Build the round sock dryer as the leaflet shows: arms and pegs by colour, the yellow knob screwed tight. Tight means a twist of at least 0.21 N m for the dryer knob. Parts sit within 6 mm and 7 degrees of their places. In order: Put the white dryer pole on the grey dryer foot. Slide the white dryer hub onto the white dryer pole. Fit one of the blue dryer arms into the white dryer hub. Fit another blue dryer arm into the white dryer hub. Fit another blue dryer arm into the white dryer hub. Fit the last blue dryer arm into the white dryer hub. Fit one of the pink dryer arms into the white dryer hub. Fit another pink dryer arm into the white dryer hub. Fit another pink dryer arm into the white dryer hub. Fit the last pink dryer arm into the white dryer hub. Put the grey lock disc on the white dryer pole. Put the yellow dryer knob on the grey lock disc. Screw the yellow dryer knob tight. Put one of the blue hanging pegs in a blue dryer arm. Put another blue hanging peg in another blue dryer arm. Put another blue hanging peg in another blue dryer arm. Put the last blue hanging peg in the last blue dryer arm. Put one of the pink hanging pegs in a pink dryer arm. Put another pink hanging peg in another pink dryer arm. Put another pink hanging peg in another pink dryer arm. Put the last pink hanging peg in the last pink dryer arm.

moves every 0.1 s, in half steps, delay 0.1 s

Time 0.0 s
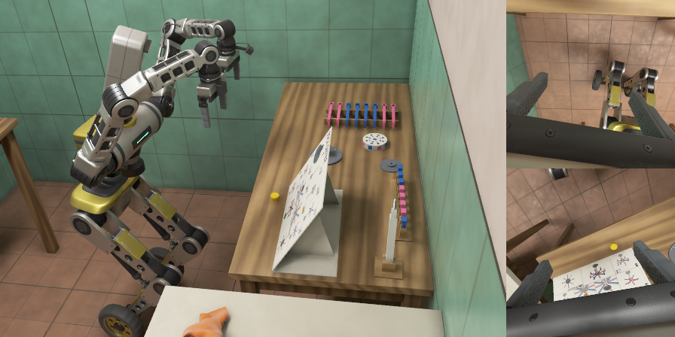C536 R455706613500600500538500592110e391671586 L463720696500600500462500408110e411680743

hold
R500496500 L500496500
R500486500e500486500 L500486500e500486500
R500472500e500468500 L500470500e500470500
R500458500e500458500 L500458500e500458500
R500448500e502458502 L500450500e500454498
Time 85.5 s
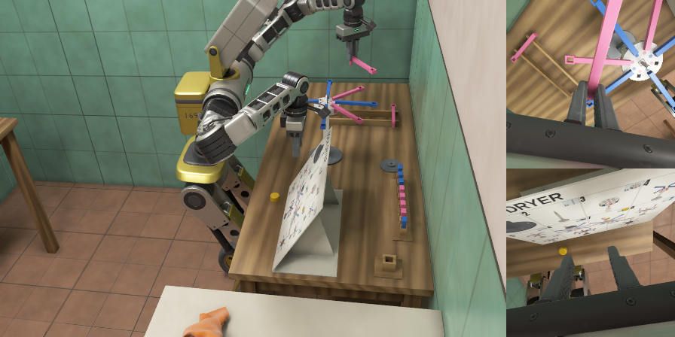C536 R516717574500600500482500402046e463677528 L568698689501600501401501487011e528666744

L403496433499598502500e501496496
L401518434501596502500e506502492
L411548439500592500500e512514492
L426576448499586502500e521526494
L448598462499576502500e526540497
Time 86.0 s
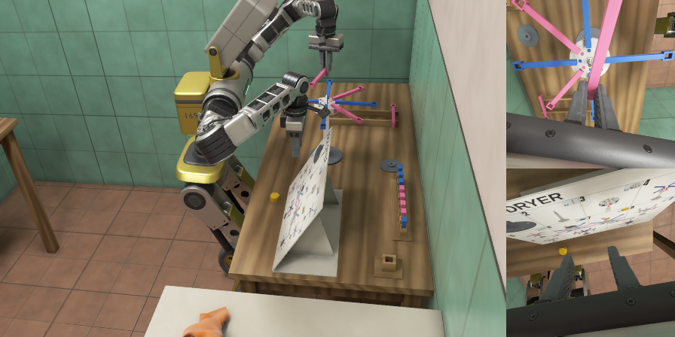C536 R516717574500600500482500402046e463677528 L546707674501600501421500561011e530667742

L468604475499564502500e525546500
L484588488499540502500e518540504
L495560495498516501500
L498530499
L500510500500500500500
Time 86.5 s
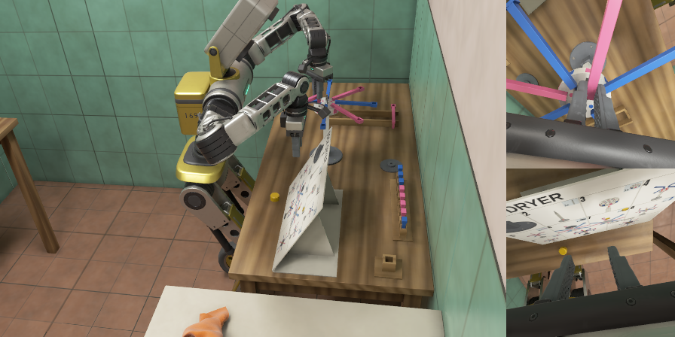C536 R516717574500600500482500402046e463677528 L542726671500600500445500583011e534676743

L500500500
hold
L500500500
L502504499
L505508496500498500500
L503514497
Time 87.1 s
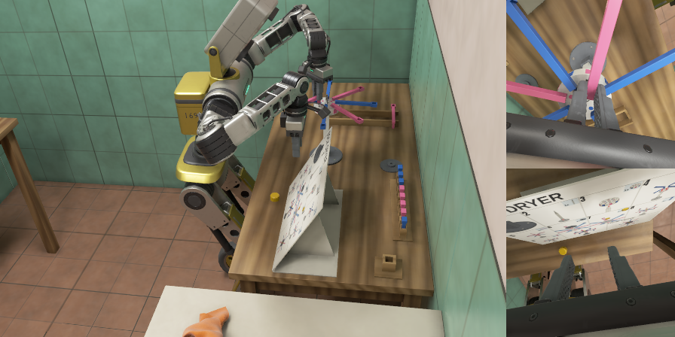C536 R516717574500600500482500402046e463677528 L542727671500600500444500583011e534676742

L502518499
L500522500
L500526500
L500524500
L500518500
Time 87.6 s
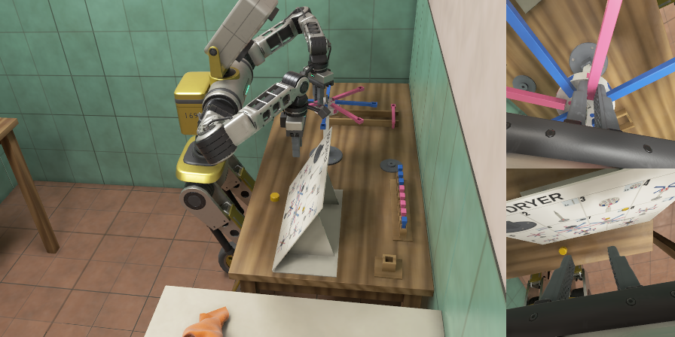C536 R516717574500600500482500402046e463677528 L542733671500600500444500583011e535679742

hold
hold
hold
L500500500500500500510
L500502500500500500509
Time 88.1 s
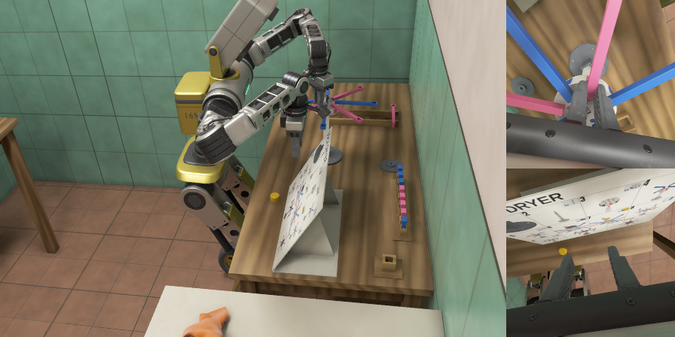C536 R516717574500600500482500402046e463677528 L542734671500600500444500583019e535680742

hold
hold
hold
hold
L501476502
L503448503500498500500
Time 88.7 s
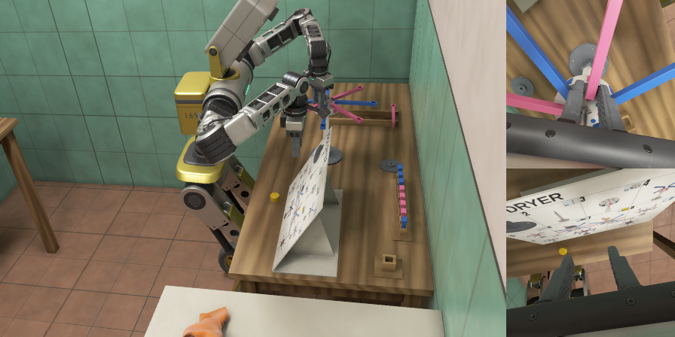C536 R516717574500600500482500402046e463677528 L542734671500600500444500583020e535679742

L520424511500492500500e485468504
L539412523500488500500e481466507
L564416537498484499500e483478513
L583430548497482497508e485488514
L598448556495480495500
